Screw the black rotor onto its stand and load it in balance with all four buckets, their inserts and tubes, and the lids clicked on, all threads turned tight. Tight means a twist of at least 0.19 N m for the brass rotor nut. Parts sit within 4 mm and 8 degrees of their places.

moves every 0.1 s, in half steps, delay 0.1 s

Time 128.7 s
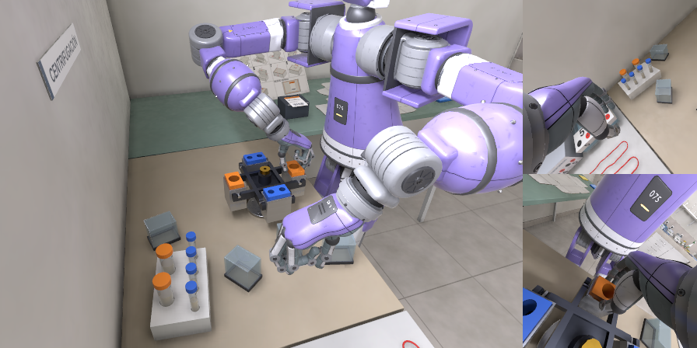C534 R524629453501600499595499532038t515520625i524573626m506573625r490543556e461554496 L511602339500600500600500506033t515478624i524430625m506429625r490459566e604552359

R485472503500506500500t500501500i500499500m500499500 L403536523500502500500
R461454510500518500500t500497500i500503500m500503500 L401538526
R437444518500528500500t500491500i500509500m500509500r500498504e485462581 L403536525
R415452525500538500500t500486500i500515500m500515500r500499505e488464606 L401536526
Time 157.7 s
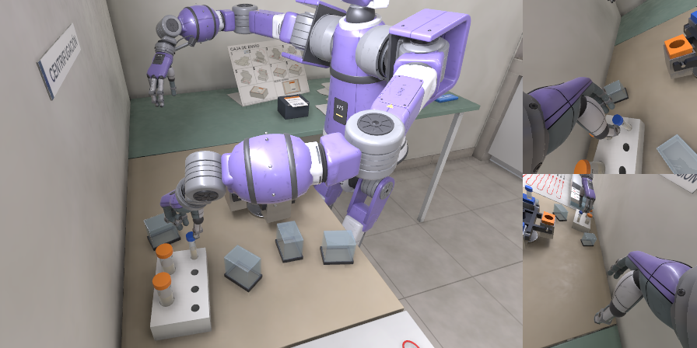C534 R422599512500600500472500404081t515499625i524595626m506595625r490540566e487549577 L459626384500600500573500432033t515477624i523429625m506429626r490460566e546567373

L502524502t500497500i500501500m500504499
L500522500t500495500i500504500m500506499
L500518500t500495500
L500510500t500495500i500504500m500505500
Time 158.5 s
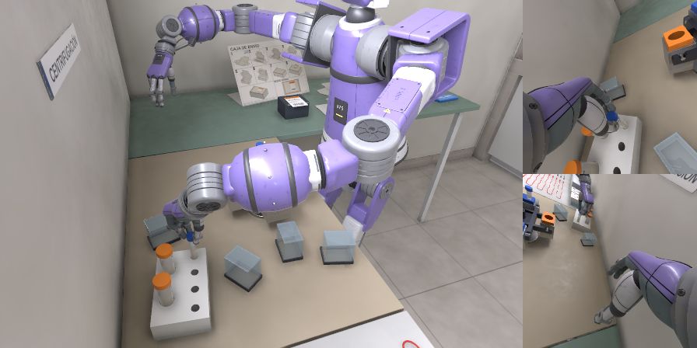C534 R422599512500600500472500404081t515499625i524595626m506595625r490540566e487549577 L459631384500600500573500432017t515470625i524437625m506438625r490460566e546570374

L500498500t500501500i500504501m500499500
L500494500t500497499i500499500m500501499
L500482500t501491498i500501499m500505499r500500499
L500464500t501486496i499503498m500507498r500500497
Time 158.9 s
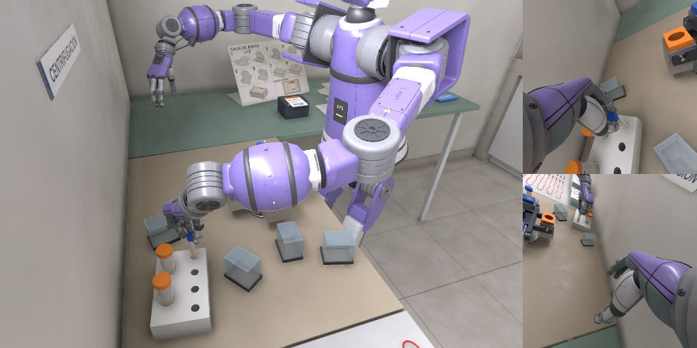C534 R422599512500600500472500404081t515499625i524595626m506595625r490540566e487549577 L459629384500600500573500432016t515469624i524437625m506438625r490460566e546569374

L500434500t501490498m500505499
L502412502t501490498i499505499m500506498r500500497e508452483
L507410518r500500497e514448481
L516422540500500500500t501490497
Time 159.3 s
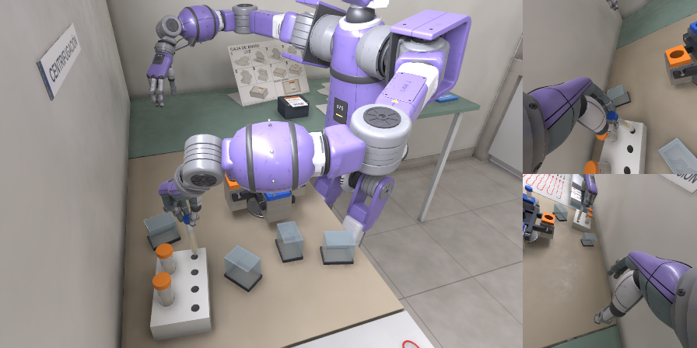C534 R422599512500600500472500404081t515499625i524595626m506595625r490540566e487549577 L460613386500600500573500432015t515468625i524438625m507439626r490460562e548561370

L526440569r500500497
L535458587t501488496i499505498m499507497r500499497
L540468600500498500500t501487496i499506498
L542470603t501486496i499507498m499508497r500499498e514474491
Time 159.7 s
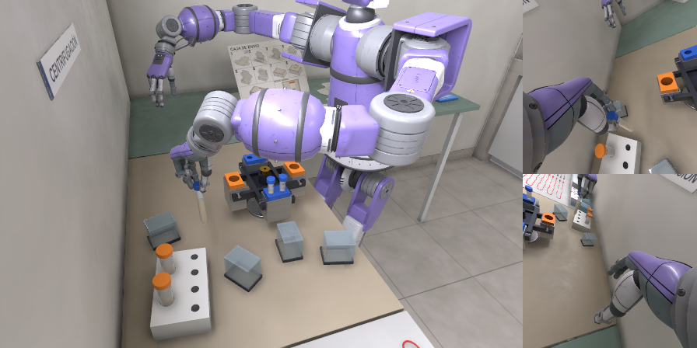C534 R422599512500600500472500404081t515499625i524595626m506595625r490540566e487550577 L466603403499600499573500432014t516468624i523438625m506439625r490459558e554555367

L541470605r500499498e505470497
L542472603502498498500e498472502
L540472602m500507497r500499499
L541472605
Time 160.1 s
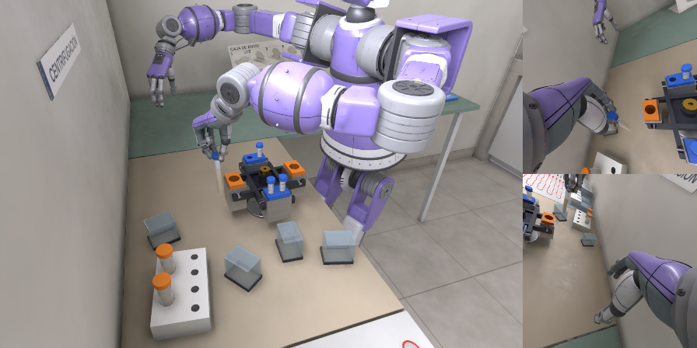C534 R422599512500600500472500404081t515499625i524595626m506595625r490540566e487549577 L475597424500600499574500433014t516468624i524438625m506440625r490458556e554549367

L541472605
L542474603500498498500
L541474605e460468526
L541478605502498500500e454468533
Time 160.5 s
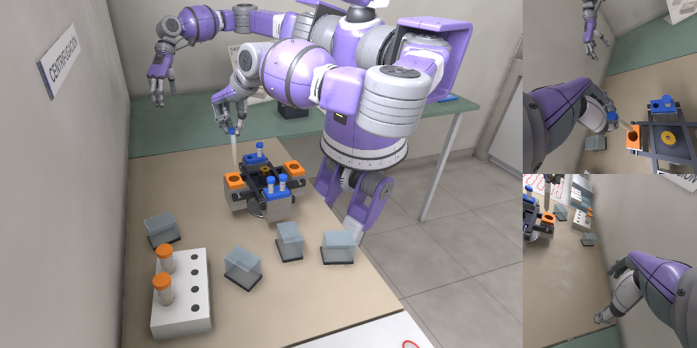C534 R422599512500600500472500404081t515499625i524595626m506595625r490540566e487549577 L483591446500600499575499434014t516468624i524438625m506440625r490457556e547544371

L537486596502498500500
L532498580
L523518556
L512536531
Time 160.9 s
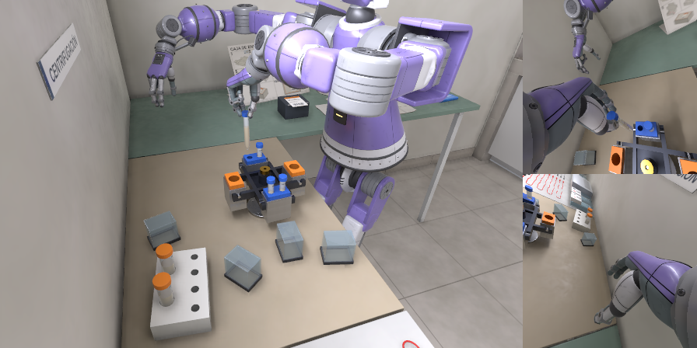C534 R422599512500600500472500404081t515499625i524595626m506595625r490540566e487550577 L490591464500600500576500434014t516468624i524438625m506440625r490457556e538541378

L505534513
L501522504
L500508500
L500504498
